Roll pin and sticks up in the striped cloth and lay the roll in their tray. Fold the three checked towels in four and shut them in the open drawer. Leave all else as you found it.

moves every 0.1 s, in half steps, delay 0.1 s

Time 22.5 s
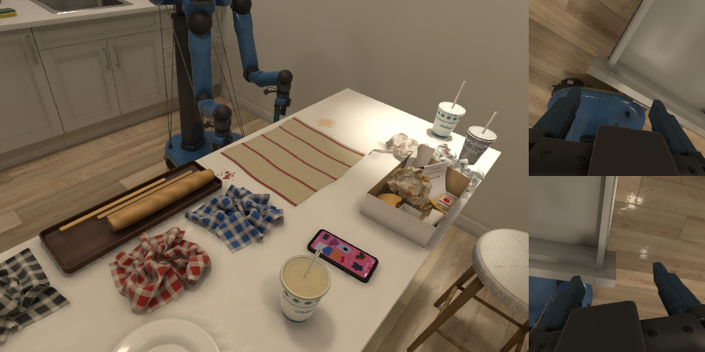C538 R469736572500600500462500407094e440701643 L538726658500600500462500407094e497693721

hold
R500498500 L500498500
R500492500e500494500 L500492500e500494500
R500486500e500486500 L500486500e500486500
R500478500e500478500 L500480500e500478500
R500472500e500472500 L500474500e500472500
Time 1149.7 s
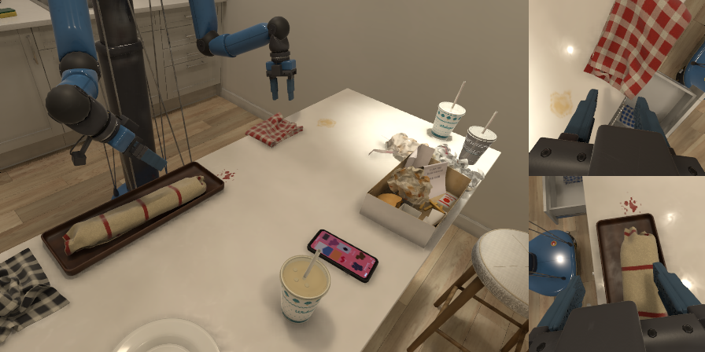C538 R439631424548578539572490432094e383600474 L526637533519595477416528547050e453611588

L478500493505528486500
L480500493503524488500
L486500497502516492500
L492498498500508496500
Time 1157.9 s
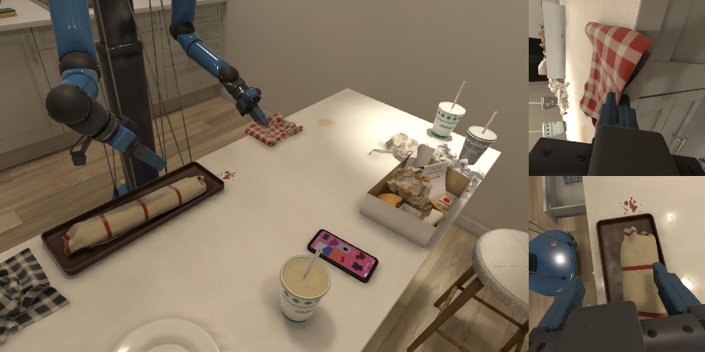C538 R439631424548578539572490432094e383600474 L513659523563549440464587534006e424610614

L502484500504500506500
L504476498509500510500
L504468496511500511500
L506464494513500511500
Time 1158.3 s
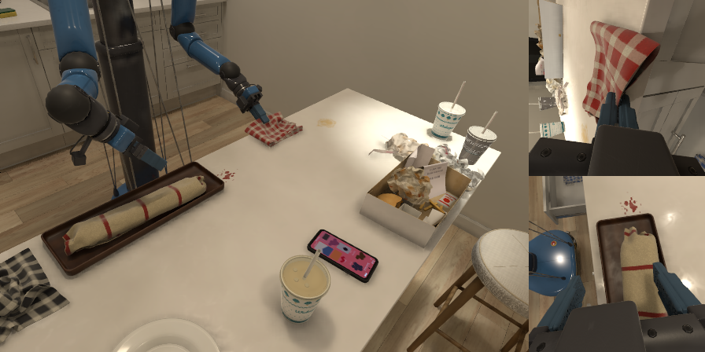C538 R439631424548578539572490432094e383600474 L514655522560555442460583538006e424610613

L508462492513500513500
L510462491515500515500
L512462491517500517500
L514462491517500519500
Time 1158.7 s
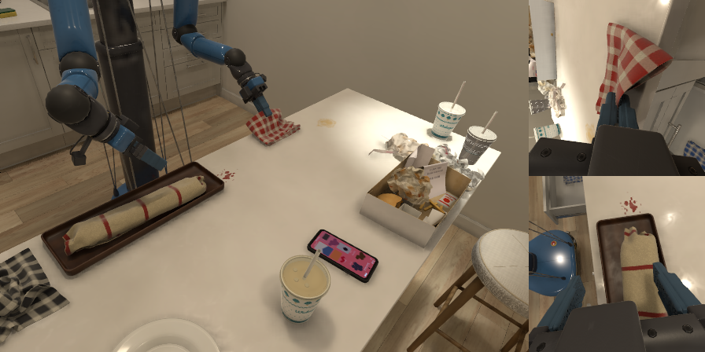C538 R439631424548578539572490432094e383600474 L515647521554567449451574546006e430612608

L516460491517500519500
L516460491517500519500
L514460493519500519500
L514458497519498519500
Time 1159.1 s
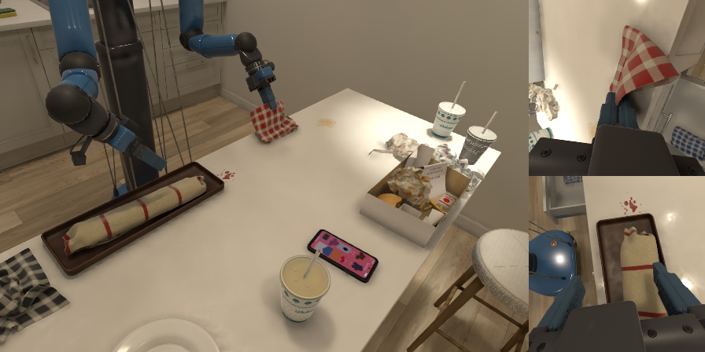C538 R439631424548578539572490431094e383600474 L518638519543580458442560555006e440613596

L514456499517498519500
L512458501517496521500
L512460503515496519500
L510466505513498515500
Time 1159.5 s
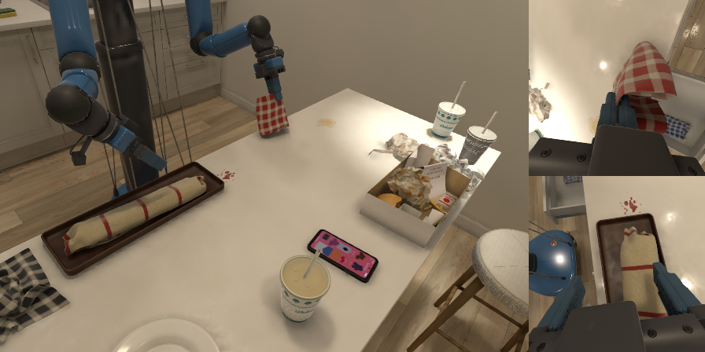C538 R439631424548578539572490431094e383600474 L521629519532590470433544560006e453611585

L508476506511498511500
L504488504
L500496500
L498498500
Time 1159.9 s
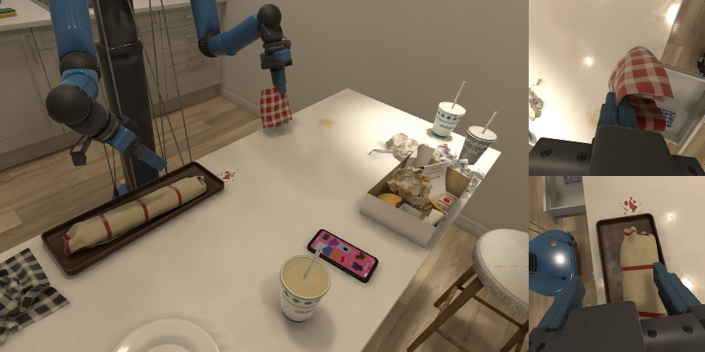C538 R439631424548578539572490432094e383600474 L523624519526594476429535562006e457610581

hold
L500500500500500502500
L500500500
hold
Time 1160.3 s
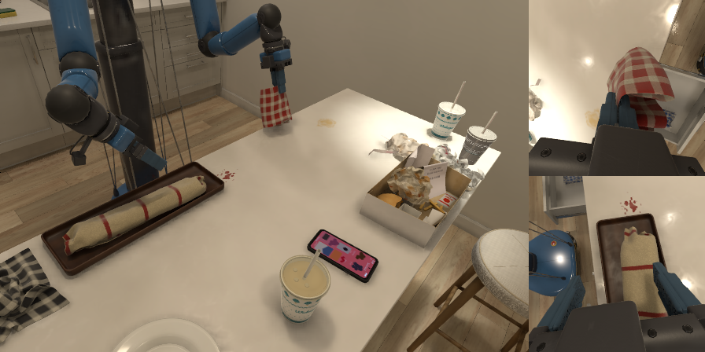C538 R439631424548578539572490432094e383600474 L523624519525594476429535562006e458610580

hold
hold
hold
hold
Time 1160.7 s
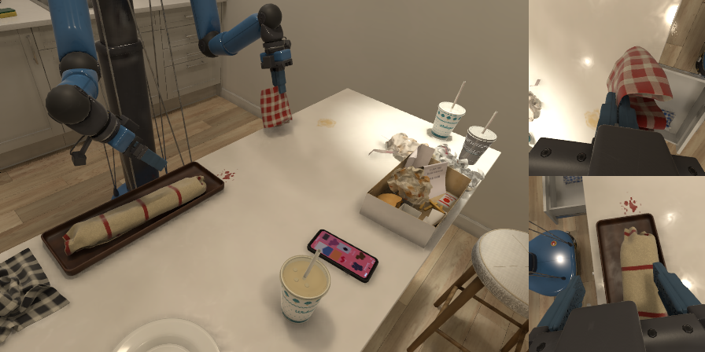C538 R439631424548578539572490432094e383600474 L523624519525594476429535562006e457610581

hold
hold
hold
hold
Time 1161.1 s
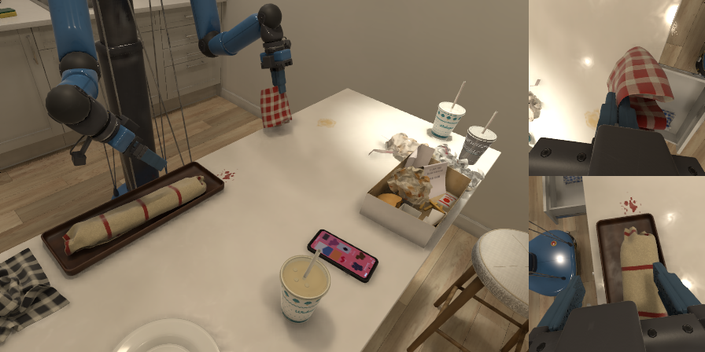C538 R439631424548578539572490432094e383600474 L523624519525594476429535562006e458610580

hold
hold
hold
hold
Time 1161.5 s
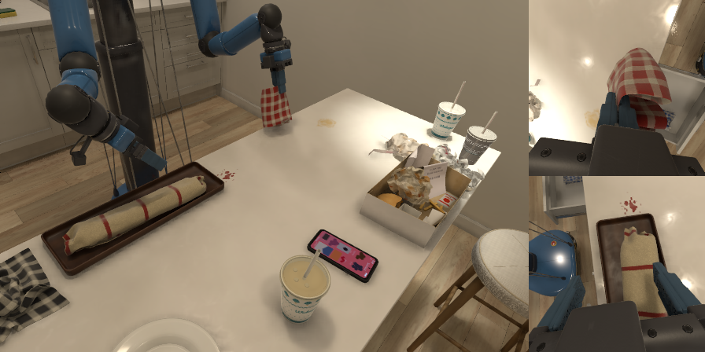C538 R439631424548578539572490432094e383600474 L523624519525594476429535562006e458610580

hold
hold
hold
hold
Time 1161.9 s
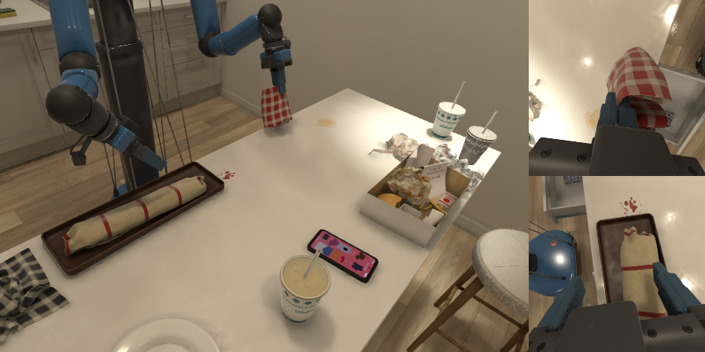C538 R439631424548578539572490432094e383600474 L523624519525594476429535562006e458610580

hold
hold
hold
hold
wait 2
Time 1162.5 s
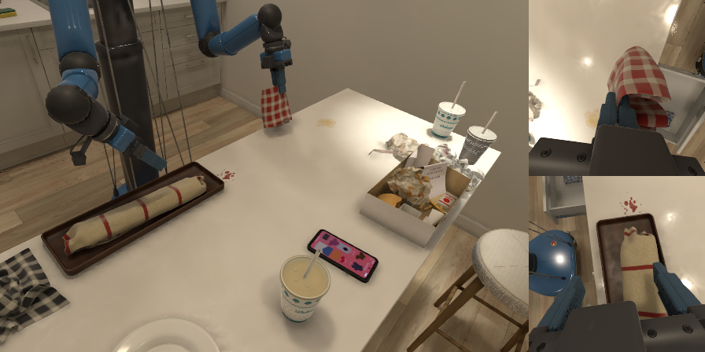C538 R439631424548578539572490432094e383600474 L523624519525594476429535562006e458610580

hold
hold
hold
hold
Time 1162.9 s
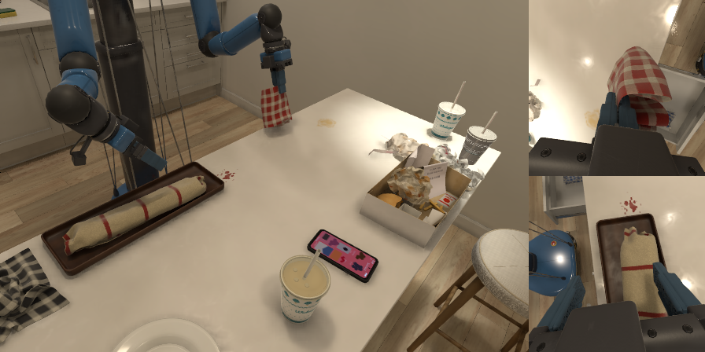C538 R439631424548578539572490432094e383600474 L523624519525594476429535562006e458610580

hold
hold
hold
hold
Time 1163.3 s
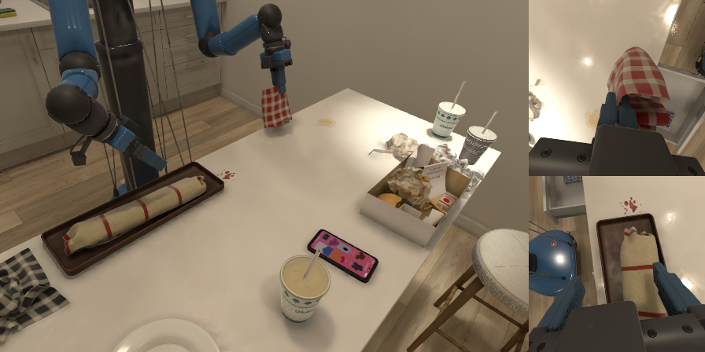C538 R439631424548578539572490432094e383600474 L523624519525594476429535562006e458610580

hold
hold
hold
hold
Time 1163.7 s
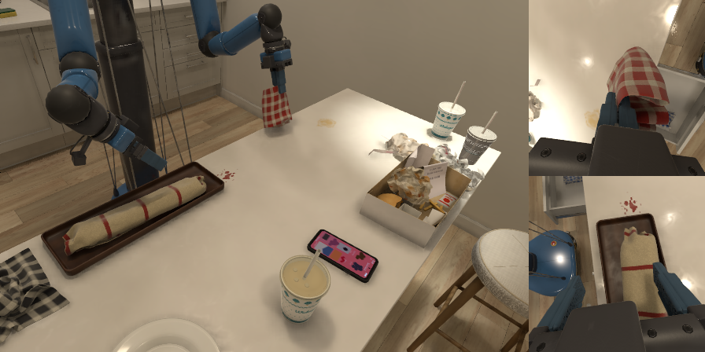C538 R439631424548578539572490432094e383600474 L523624519525594476429535562006e458610580

hold
hold
hold
hold
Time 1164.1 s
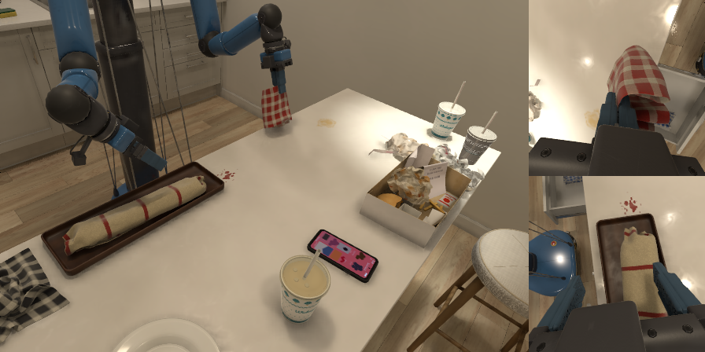C538 R439631424548578539572490432094e383600474 L523624519525594476429535562006e458610580

hold
hold
hold
hold
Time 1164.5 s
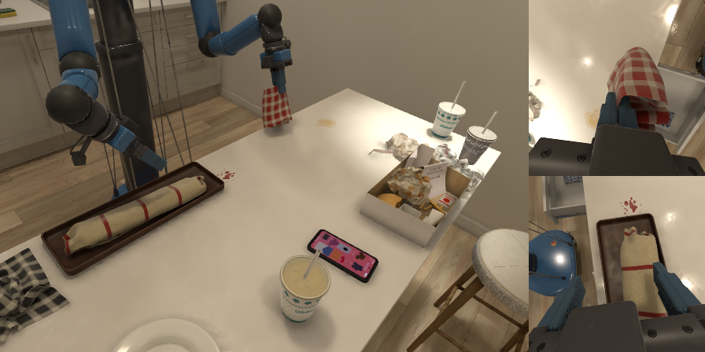C538 R439631424548578539572490432094e383600474 L523624519525594476429535562006e458610580

hold
hold
hold
hold
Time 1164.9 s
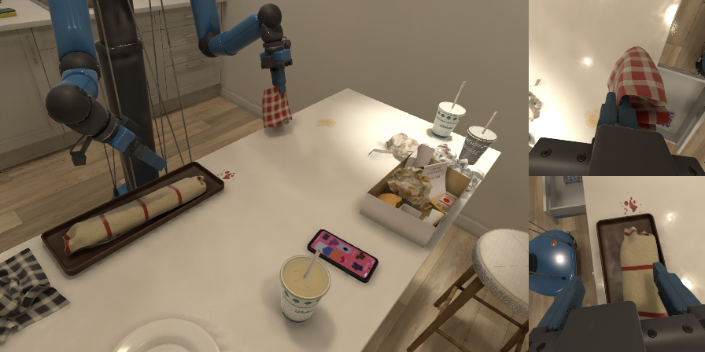C538 R439631424548578539572490432094e383600474 L523624519525594476429535562006e458610580

hold
hold
hold
hold
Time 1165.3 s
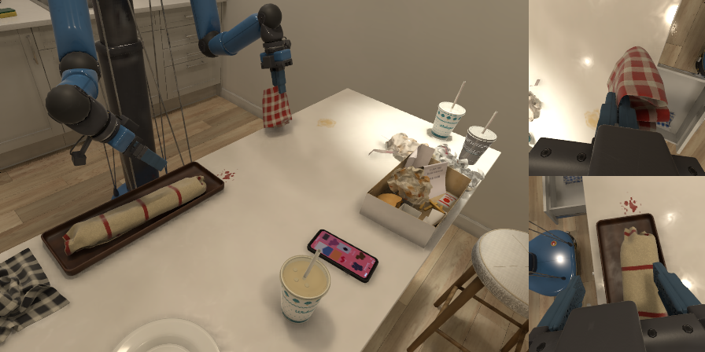C538 R439631424548578539572490432094e383600474 L523624519525594476429535562006e458610580

hold
hold
hold
hold
